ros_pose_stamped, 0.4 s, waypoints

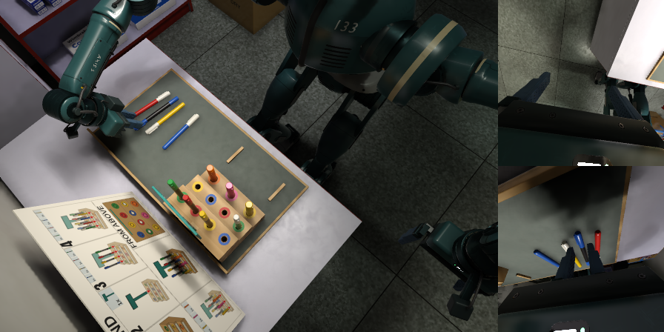R 522 -256 52, -47 4 -88, -9 -100 0, 24. L 337 473 188, 0 0 -100, 0 -100 0, 110. Base. Camera 598 268 824, -24 -25 -94, -70 72 -2
right_pose: {position: {x: 0.5220, y: -0.2558, z: 0.0525}, orientation: {x: -0.968, y: 0.042, z: 0.246, w: 0.011}}
right_gripper: {position: 0.0243}
left_pose: {position: {x: 0.3375, y: 0.4734, z: 0.1881}, orientation: {x: -1.000, y: -0.001, z: 0.000, w: 0.000}}
left_gripper: {position: 0.1100}
base: {forward: 0.0000, left: 0.0000, turn_left: 0.000}

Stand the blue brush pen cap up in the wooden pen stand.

right_pose: {position: {x: 0.5086, y: -0.2554, z: 0.0274}, orientation: {x: -0.969, y: 0.042, z: 0.245, w: 0.011}}
left_pose: {position: {x: 0.3373, y: 0.4733, z: 0.1883}, orientation: {x: -1.000, y: -0.001, z: -0.001, w: 0.001}}
base: {forward: -0.0001, left: -0.0001, turn_left: 0.000}
